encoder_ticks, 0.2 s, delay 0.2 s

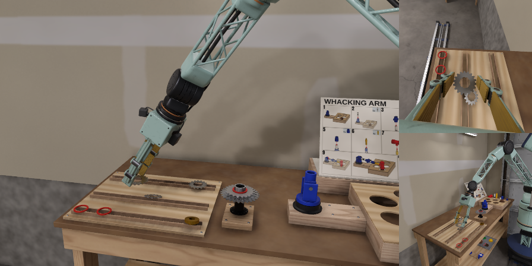R joints -62 44 94 40 16 123, 445 906 103, 7 51 -86, 99 -12 1, 73. Torso joints 37. Base. Camera -468 508 519, 94 19 -27, 20 -98 1
1343,2548,3120,2505,2227,3442,73,37,0,0,2048

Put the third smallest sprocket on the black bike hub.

1383,2475,3245,2658,2232,3228,63,37,0,0,2048
